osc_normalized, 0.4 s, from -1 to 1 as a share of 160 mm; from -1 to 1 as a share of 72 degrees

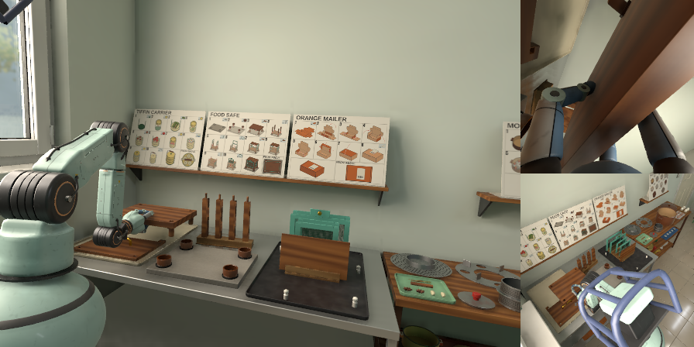R 569 110 152, 100 4 5, -5 0 100, 12, tips 0 -27 146, 4 7 146, -5 6 146. Base. Camera -571 -663 533, 96 24 -14, 25 -97 5

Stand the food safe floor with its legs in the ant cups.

[-0.249, -0.449, 0.020, -0.004, 0.004, -0.004, 0.53, 0.000, 0.000, 0.000, 0.000, 0.000, 0.000, 0.000, 0.000, 0.000, 0.000, 0.000, 0.000]
